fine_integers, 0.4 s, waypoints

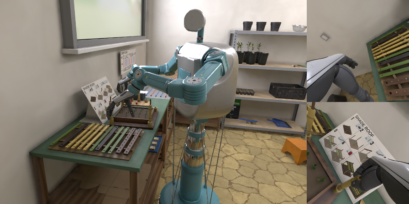R 448 -512 964, 3 -5 -100, 100 -9 3, 12, tips 14 35 125, 21 61 126, 3 62 126. L 515 211 1052, 0 0 -100, -100 0 0, 96, tips 15 12 123, 21 -106 124, 4 -106 125. Base. Camera 584 1203 1456, -22 -92 -32, -98 22 3
44765,-51226,96410,22774,20896,-182,1154,1408,3531,12478,2146,6134,12600,316,6236,12643,51453,21119,105196,22215,-22210,4,9600,1522,1199,12310,2117,-10568,12423,411,-10622,12529,0,0,0

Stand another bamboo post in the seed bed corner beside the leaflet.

44743,-51193,96420,22776,20919,-210,1494,1407,3409,12485,2167,6378,12627,292,6453,12653,51411,21079,105185,22215,-22210,2,9600,1522,1199,12310,2117,-10568,12423,411,-10622,12529,-18,-9,-1
